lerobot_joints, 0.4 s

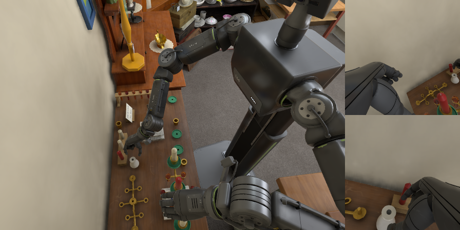R joints 60 20 -98 75 17 -50 122, 603 -34 100, 18 39 -90, 91 -42 0, 33, tips 12 8 104, 13 71 106, 6 37 62, -9 34 55, -18 33 50. L joints 43 79 -29 122 82 -63 34, 476 282 420, 3 -27 -96, -98 17 -8, 81, tips 13 10 103, 18 -89 104, 3 -90 105, -11 -90 102, -24 -88 86. Torso joints 834. Base. Camera 534 386 951, -17 -55 -81, -95 30 0
{"right_j1.pos": 60.5, "right_j2.pos": 20.3, "right_j3.pos": -98.1, "right_j4.pos": 74.5, "right_j5.pos": 17.4, "right_j6.pos": -49.9, "right_j7.pos": 121.9, "right_grip.pos": 41, "right_thumb_x.pos": 12.5, "right_thumb_y.pos": 8.2, "right_thumb_z.pos": 104.4, "right_index_x.pos": 12.7, "right_index_y.pos": 70.7, "right_index_z.pos": 105.8, "right_middle_x.pos": 5.5, "right_middle_y.pos": 36.8, "right_middle_z.pos": 62.4, "right_ring_x.pos": -8.5, "right_ring_y.pos": 34.2, "right_ring_z.pos": 55.1, "right_little_x.pos": -18.2, "right_little_y.pos": 32.5, "right_little_z.pos": 50.0, "left_j1.pos": 42.9, "left_j2.pos": 79.2, "left_j3.pos": -29.3, "left_j4.pos": 122.2, "left_j5.pos": 81.8, "left_j6.pos": -62.8, "left_j7.pos": 34.4, "left_grip.pos": 100, "left_thumb_x.pos": 12.7, "left_thumb_y.pos": 10.4, "left_thumb_z.pos": 103.3, "left_index_x.pos": 17.7, "left_index_y.pos": -89.1, "left_index_z.pos": 104.2, "left_middle_x.pos": 3.4, "left_middle_y.pos": -89.5, "left_middle_z.pos": 105.2, "left_ring_x.pos": -10.5, "left_ring_y.pos": -90.1, "left_ring_z.pos": 102.1, "left_little_x.pos": -23.6, "left_little_y.pos": -87.9, "left_little_z.pos": 85.7, "t1.pos": 834.2, "forward.pos": 0.0, "left.pos": 0.0, "turn_left.pos": 0.0}

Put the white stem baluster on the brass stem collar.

{"right_j1.pos": 57.6, "right_j2.pos": 14.6, "right_j3.pos": -98.0, "right_j4.pos": 64.1, "right_j5.pos": 15.7, "right_j6.pos": -45.9, "right_j7.pos": 121.6, "right_grip.pos": 29, "right_thumb_x.pos": 12.6, "right_thumb_y.pos": 15.3, "right_thumb_z.pos": 104.5, "right_index_x.pos": 12.8, "right_index_y.pos": 63.2, "right_index_z.pos": 105.1, "right_middle_x.pos": 5.5, "right_middle_y.pos": 36.8, "right_middle_z.pos": 62.5, "right_ring_x.pos": -8.6, "right_ring_y.pos": 34.3, "right_ring_z.pos": 55.2, "right_little_x.pos": -18.0, "right_little_y.pos": 32.5, "right_little_z.pos": 50.1, "left_j1.pos": 42.9, "left_j2.pos": 79.2, "left_j3.pos": -29.3, "left_j4.pos": 122.2, "left_j5.pos": 81.8, "left_j6.pos": -62.7, "left_j7.pos": 34.4, "left_grip.pos": 100, "left_thumb_x.pos": 12.7, "left_thumb_y.pos": 10.4, "left_thumb_z.pos": 103.3, "left_index_x.pos": 17.7, "left_index_y.pos": -89.1, "left_index_z.pos": 104.2, "left_middle_x.pos": 3.4, "left_middle_y.pos": -89.6, "left_middle_z.pos": 105.2, "left_ring_x.pos": -10.5, "left_ring_y.pos": -90.1, "left_ring_z.pos": 102.1, "left_little_x.pos": -23.6, "left_little_y.pos": -87.9, "left_little_z.pos": 85.7, "t1.pos": 834.2, "forward.pos": 0.0, "left.pos": 0.2, "turn_left.pos": 0.0}
